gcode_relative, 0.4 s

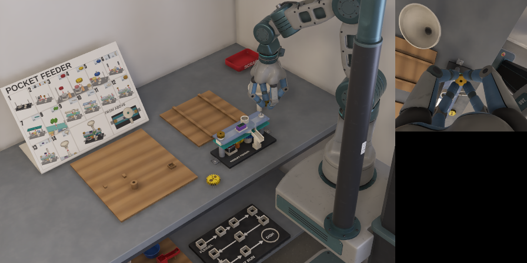R 431 -53 131, 0 0 -100, -91 40 0, 19, tips 0 -19 156, 19 0 156, 0 18 156, -19 0 156. Base. Camera -590 934 1148, 65 -44 -62, -61 -79 -8

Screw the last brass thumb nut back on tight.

G91 G1 X5.1 Y21.8 Z-12.0 A0.0 B-0.1 C23.2 S4.4
